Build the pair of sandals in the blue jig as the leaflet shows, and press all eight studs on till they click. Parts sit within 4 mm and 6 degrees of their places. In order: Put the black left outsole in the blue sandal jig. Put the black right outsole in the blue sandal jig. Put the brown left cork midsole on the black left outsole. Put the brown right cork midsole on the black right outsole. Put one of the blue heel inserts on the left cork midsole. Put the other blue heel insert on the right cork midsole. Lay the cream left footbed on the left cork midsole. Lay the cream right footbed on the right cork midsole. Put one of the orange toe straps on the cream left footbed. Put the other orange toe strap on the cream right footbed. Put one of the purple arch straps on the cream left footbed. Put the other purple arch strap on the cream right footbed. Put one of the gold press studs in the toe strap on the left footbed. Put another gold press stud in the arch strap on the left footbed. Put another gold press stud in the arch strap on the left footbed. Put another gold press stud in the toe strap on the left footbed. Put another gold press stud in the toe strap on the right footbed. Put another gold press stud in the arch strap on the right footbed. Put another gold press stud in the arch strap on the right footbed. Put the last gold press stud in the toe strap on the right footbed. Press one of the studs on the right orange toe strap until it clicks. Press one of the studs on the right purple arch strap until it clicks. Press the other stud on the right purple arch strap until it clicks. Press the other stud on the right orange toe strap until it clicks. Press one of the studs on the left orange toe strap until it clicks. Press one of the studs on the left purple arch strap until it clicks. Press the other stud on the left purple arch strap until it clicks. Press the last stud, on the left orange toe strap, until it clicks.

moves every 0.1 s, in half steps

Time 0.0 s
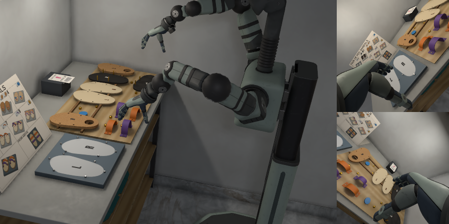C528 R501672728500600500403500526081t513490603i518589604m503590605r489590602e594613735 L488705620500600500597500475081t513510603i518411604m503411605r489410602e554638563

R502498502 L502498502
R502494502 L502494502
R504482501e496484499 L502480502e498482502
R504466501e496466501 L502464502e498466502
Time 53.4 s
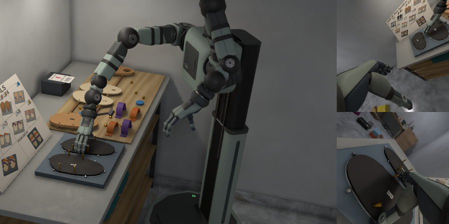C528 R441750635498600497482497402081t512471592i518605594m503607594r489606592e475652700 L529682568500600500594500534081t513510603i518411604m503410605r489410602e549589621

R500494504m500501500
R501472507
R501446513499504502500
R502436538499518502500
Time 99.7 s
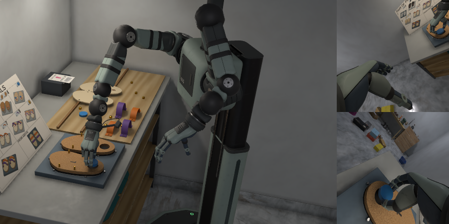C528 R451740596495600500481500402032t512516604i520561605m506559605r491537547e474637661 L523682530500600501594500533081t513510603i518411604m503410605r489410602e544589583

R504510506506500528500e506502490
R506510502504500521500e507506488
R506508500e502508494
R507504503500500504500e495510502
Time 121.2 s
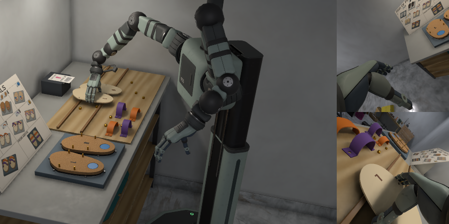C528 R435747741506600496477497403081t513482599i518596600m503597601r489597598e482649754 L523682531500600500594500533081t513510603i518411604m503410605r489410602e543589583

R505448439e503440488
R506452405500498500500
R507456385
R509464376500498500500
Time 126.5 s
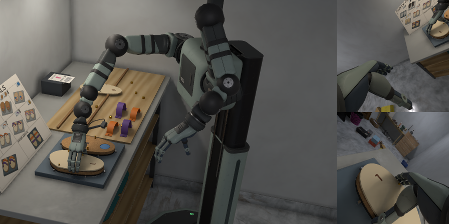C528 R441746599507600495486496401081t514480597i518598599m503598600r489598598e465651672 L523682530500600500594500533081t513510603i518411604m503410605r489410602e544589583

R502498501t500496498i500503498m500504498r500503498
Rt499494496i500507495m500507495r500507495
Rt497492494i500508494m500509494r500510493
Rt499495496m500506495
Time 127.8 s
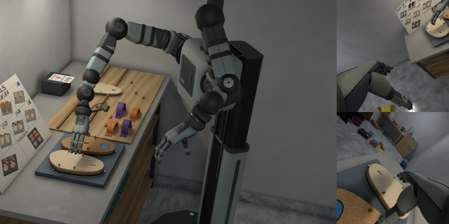C528 R441735614506600495487495401081t513471592i518606593m503607594r489608591e463636687 L523682530500600501594500533081t513510603i518411604m503410605r489410602e544589583

R503486633
R504490631
R504492631e510480594
R504494631e514486594
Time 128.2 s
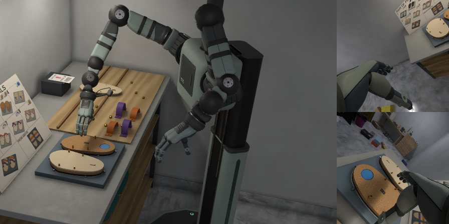C528 R442732646506600495487495401081t513471592i518606593m503607594r489608591e465630707 L523682531500600501594500533081t513510603i518411604m503410605r489410602e544589583

R501494632e521488588
R501496632503498499500e526490581
R502498630
R502498630
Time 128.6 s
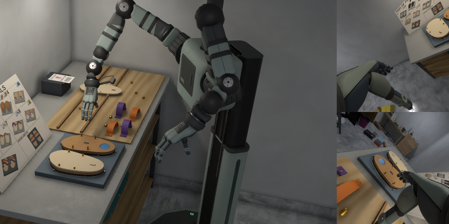C528 R442732674507600495488496401081t513471592i518606593m503607594r489608591e470627726 L523682531500600500594500533081t513510603i518411604m503410605r489410602e544589583

R502500630
R502502630
R503502628
R502502630
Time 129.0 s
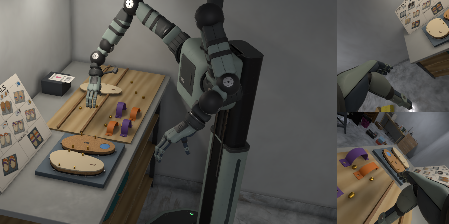C528 R442732702507600496488496401081t513471592i518606593m503607594r489608591e477627740 L523682531500600500594500533081t513510603i518411604m503410605r489410602e544589583

R502504630
R502506630
R503508628
R503510628502498501500
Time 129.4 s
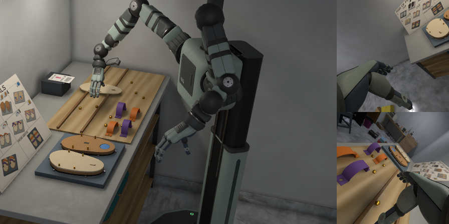C528 R442733730507600496488496401081t513471592i518606593m503607594r489608591e483632750 L523682531500600500594500533081t513510603i518411604m503410605r489410602e543589583

R502512630
R503514626
R502518613500500500500
R501520600
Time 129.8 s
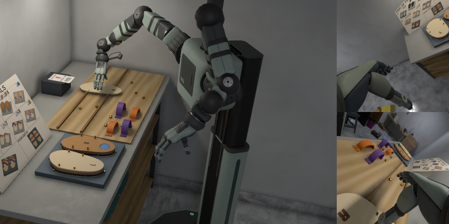C528 R442737757507600496489497401081t513471592i518606593m503607594r489608591e488646759 L523682531500600500594500533081t513510603i518411604m503410605r489410602e543589583

R501520584
R501520561502500501500
R502524544
R501518529
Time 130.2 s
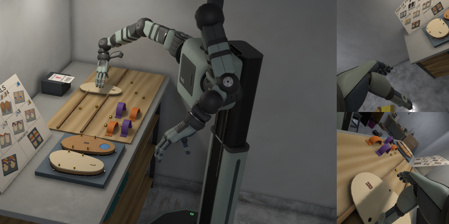C528 R442742772507600496490497401081t513471592i518606593m503607594r489608591e490660761 L523682531500600500594500533081t513510603i518411604m503410605r489410602e543589583

R504508512
hold
R501498496
hold
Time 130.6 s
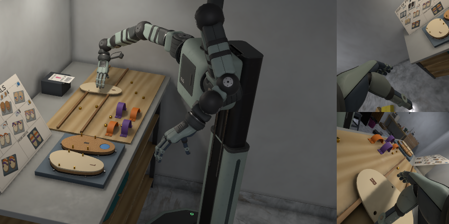C528 R443743774507600496489497401081t513471592i518606593m503607594r489608591e490663761 L523682531500600500594500533081t513510603i518411604m503410605r489410602e543589583

hold
hold
R503514499
R503528497t500501500
R503530497
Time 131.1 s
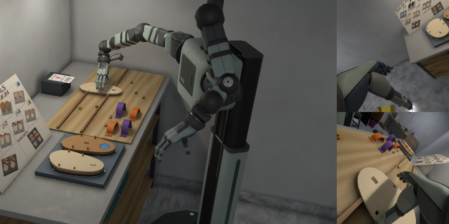C528 R443745774507600497489497401081t513471592i518606593m503607594r489608591e489666760 L523682531500600500594500533081t513510603i518411604m503410605r489410602e543589583

R503526499
R503522499499500502500
R503516499
R503508499
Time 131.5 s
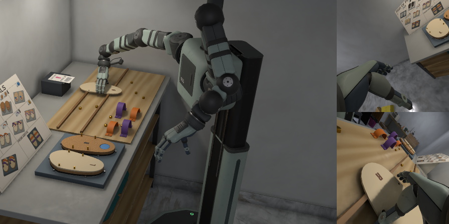C528 R443751774506600496489497401081t513472592i518606593m503607594r489608591e488671759 L523682531500600500594500533081t513510603i518411604m503410605r489410602e543589583

hold
hold
hold
R503498497
Rt500500501i500499501m500498501r500497502
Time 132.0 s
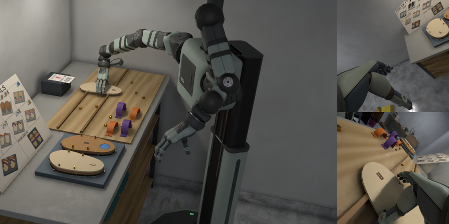C528 R443752774506600496489497401081t513472592i518606593m503607594r489608591e488672758 L523682531500600500594500533081t513510603i518411604m503410605r489410602e543589583

Rt500504504i500495504m500495504r500494504
Rt500504503
Rt500504503i500495504m500496504r500495504
Ri500495504m500495504r500495503
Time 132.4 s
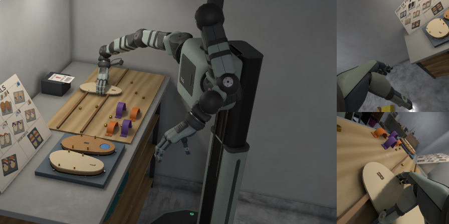C528 R443752774506600496489497401081t513476595i518601597m503602598r489602595e488671758 L523682531500600500594500533081t513510603i518411604m503410605r489410602e543589583

Rt500502501i500494503m500495503r500495503
Rt500499499i500498500m500494503r500495503
Rt500497497m500494503r500501500
Rt500497498i500501499m500495503
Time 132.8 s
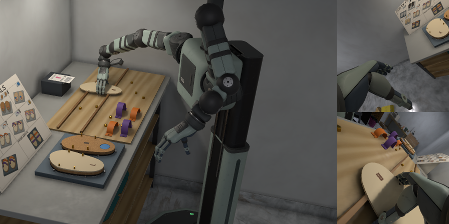C528 R443752774506600496489497401081t513475594i518599598m503597601r489598597e488671758 L523682531500600500594500533081t513510603i518411604m503410605r489410602e543589583

Rt500501501i500502499m500501500r501500500
Rt500507505i500500501m500501499r500498501
Rt500511506i500497502m500500499
Rt500511505i500495502m500496500r500498501
Rt500507503i500495502m500495501r500497501
Rt499508504i500494503m500492503
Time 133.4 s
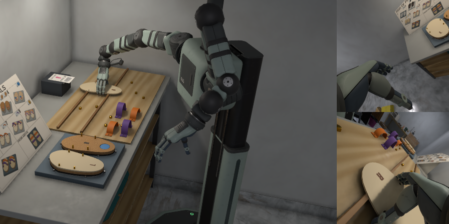C528 R443752774506600496489497401081t513480597i518598598m503596601r489598597e488671758 L523682531500600500594500533081t513510603i518411604m503410605r489410602e543589583

R503496499t499507503r500496501
R503492499m500493502r500497501
R503490499
R503488499t498506502r501498501
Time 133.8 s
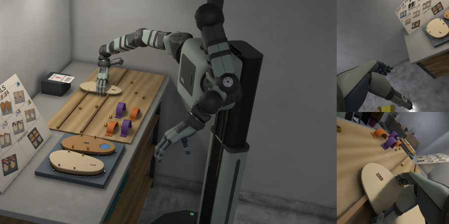C528 R443751774506600496489497401081t514481598i518597599m503595602r489597598e489671759 L523682531500600500594500533081t513510603i518411604m503410605r489410602e543589583

R503486499
R503478499
R503458499
R503438497
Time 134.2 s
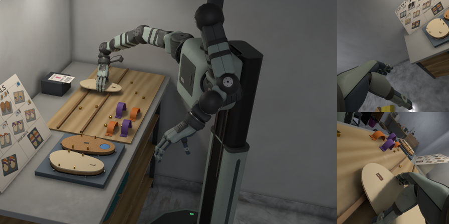C528 R442746774506600496489497401081t513481598i518598599m503596602r490598598e489666760 L523682531500600500594500533081t513510603i518411604m503410605r489410602e543589583

R505426498t497504501i500494502r500497501
R504426500
R504452500
hold
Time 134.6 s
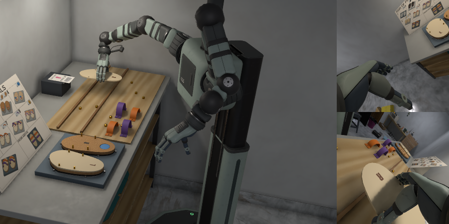C528 R443733774506600496489497401081t513482599i518597599m503596602r489598597e491656762 L523682531500600500594500533081t513510603i518411604m503410605r489410602e543589583

hold
hold
hold
Rt497503501m501492502r501496502
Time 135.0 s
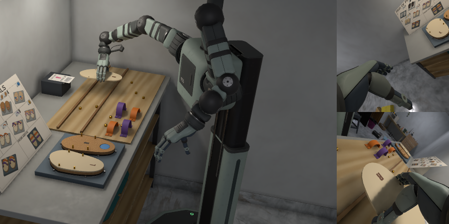C528 R443733774506600496489497401081t513482599i518597599m503596602r489598597e492656762 L523682531500600500594500533081t513510603i518411604m503410605r489410602e543589583

B499504503
R503496497 B496514513
R504494495502500501500t498503501r500495502 B492528526
B489541537
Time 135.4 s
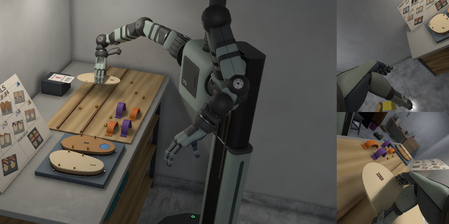C528 R441735766507600496493496400081t513481598i518597599m504595602r490598598e491655755 L530681526501600500593499537081t513510603i518411604m503410605r489410602e550589576

B486551545
B484555549
B484554549
B486549544
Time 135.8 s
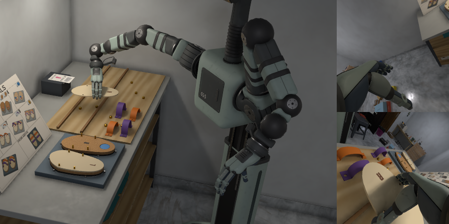C528 R443732721506600498509498400081t513481598i518597599m504595603r490597598e492655724 L569682498500600501586500551081t513510603i518411604m503410605r489410602e575589556

B489539535
B493525523
B497510510
Ri499493503r501494502
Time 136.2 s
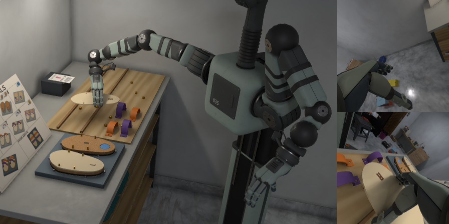C528 R445732706506600499515498401081t513481598i518597599m504595603r490597598e494656708 L584682491500600501583500556081t513510603i518411604m503410605r489410602e589589547

hold
hold
hold
hold
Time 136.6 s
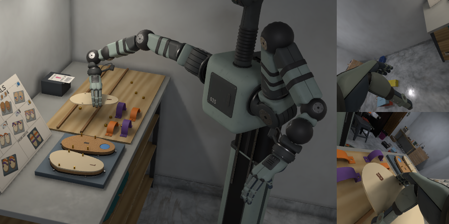C528 R443734708507600498514497401081t513481598i517597599m504595603r490597598e494656708 L582682493500600500583499556081t513510603i518411604m503410605r489410602e589589548

hold
hold
hold
hold
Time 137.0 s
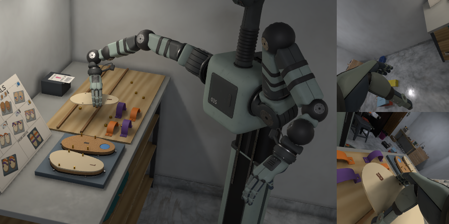C528 R444733707507600498514497401081t513481598i517597599m504595603r490597598e494656708 L582682492500600500583500556081t513510603i518411604m503410605r489410602e589589548

R503478485
R507458463500502500500
R508452432500506500500i500494502r500495502
R510456405500510500500
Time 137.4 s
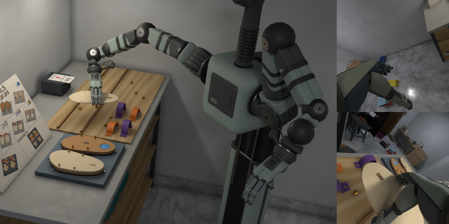C528 R444726697507600498512497401081t513481598i518597599m504595603r490597598e493647707 L582682492500600500583500556081t513510603i518411604m503410605r489410602e589589547

R510464388500512500500
R512476382500512500500
R513484378500512500500
R511490377500512500500
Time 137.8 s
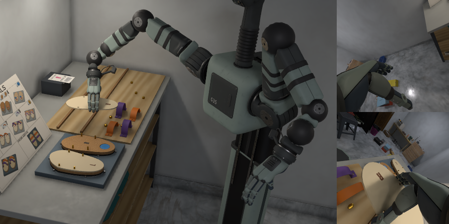C528 R446722671507600498502498400081t513481598i518597599m504595603r490597598e490630693 L582682492500600500583499556081t513510603i518411604m503410605r489410602e589589547

R511498377500510500500
R510504378500510500500e487478446
R510514381499510502500e485490449
R510524388499510502500
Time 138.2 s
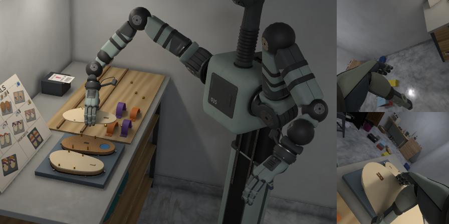C528 R447724645506600497495498400081t513481598i518597599m504595603r490597598e487624681 L582682492500600500583500556081t513510603i518411604m503410605r489410602e589589548

R508534414500508500500
R505538446
R503524475497502500500
hold
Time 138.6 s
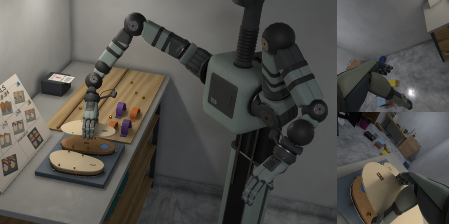C528 R448731635507600497491497400081t513481598i518597599m504595603r490597598e483628674 L582682492500600500583499556081t513510603i518411604m503410605r489410602e589589548

R503498502
hold
hold
hold
